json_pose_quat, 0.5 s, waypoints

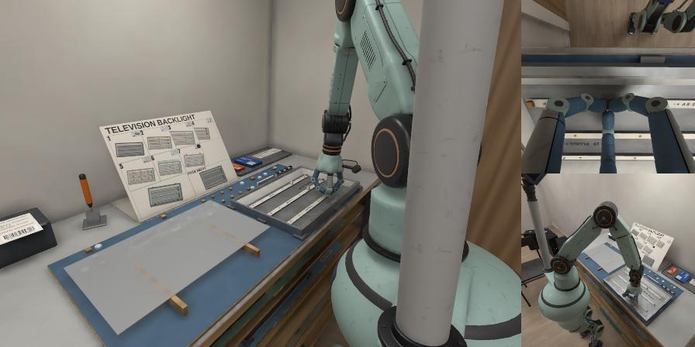R 263 -311 25, 0 0 -100, 50 87 0, 6, tips 0 -11 133, 10 5 133, -9 5 133. Base. Camera -83 498 440, 58 -73 -37, -78 -62 1
{"arm": {"position": [0.263, -0.311, 0.025], "rotation": [0.001, 0.259, 0.966, 0.000], "gripper": 0.006, "thumb": [0.000, -0.011, 0.133], "index": [0.010, 0.005, 0.133], "middle": [-0.009, 0.005, 0.133]}, "base": [0.000, 0.000, 0.000]}

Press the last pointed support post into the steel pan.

{"arm": {"position": [0.263, -0.311, 0.013], "gripper": 0.000, "thumb": [0.000, -0.003, 0.127], "index": [-0.002, -0.002, 0.124], "middle": [0.002, -0.002, 0.125]}}
